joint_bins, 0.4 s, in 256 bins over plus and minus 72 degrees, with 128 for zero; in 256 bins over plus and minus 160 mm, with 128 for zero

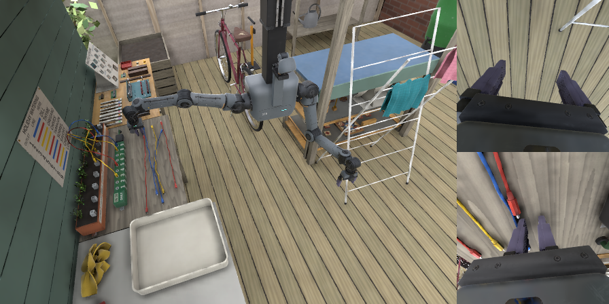R joints 0 114 -107 34 30 77 -72, -19 -924 814, -17 -1 -98, 8 -100 0, 22. L joints 14 4 20 84 -8 -99 -12, 495 392 442, 0 0 -100, 0 100 0, 94. Torso joints 103. Base. Camera 1388 -494 1976, -67 8 -74, 20 98 -9

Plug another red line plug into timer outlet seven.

118 137 129 146 137 117 133 59 128 128 128 128 128 128 128 255 128 128 128 128
